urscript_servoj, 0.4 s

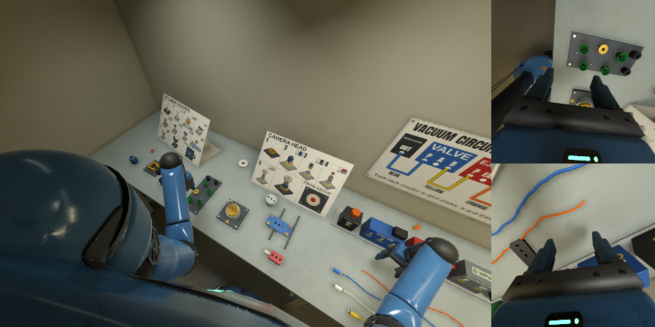R joints 26 17 78 5 -98 -2, 491 -394 77, -1 10 -100, 40 91 8, 70. L joints 40 7 105 0 -112 -135, 378 466 152, 0 0 -100, 100 -9 0, 71. Torso joints 830. Base. Camera 99 33 901, 57 28 -77, 44 -90 0
servoj([0.4499, 0.2933, 1.3695, 0.0814, -1.7162, -0.0279]) # right
rq_move(65) # right
servoj([0.6990, 0.1245, 1.8369, 0.0007, -1.9615, -2.3630]) # left
rq_move(62) # left
set_torso([0.830])
set_base([0.000, 0.000, 0.0000])

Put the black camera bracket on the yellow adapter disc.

servoj([0.6148, 0.4705, 1.0968, 0.0140, -1.5840, -0.3730]) # right
set_base([0.000, 0.000, 0.0001])
